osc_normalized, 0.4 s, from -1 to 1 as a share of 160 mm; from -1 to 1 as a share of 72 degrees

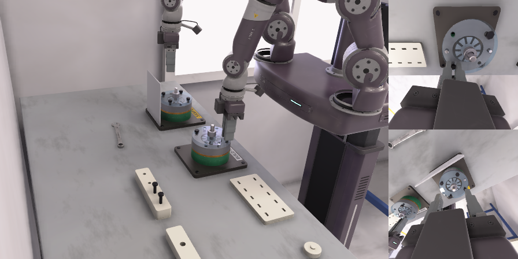R 348 -379 1053, 0 0 -100, -33 -94 0, 56. L 294 -35 949, 0 -1 -100, -19 -98 1, 12. Base. Camera 844 872 1527, -38 -79 -47, -91 41 6

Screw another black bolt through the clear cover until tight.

[0.000, 0.000, 0.000, 0.000, 0.000, 0.000, -0.19, -0.001, 0.000, -0.002, 0.007, -0.007, -0.615, 1.00, 0.000, 0.000, 0.000]
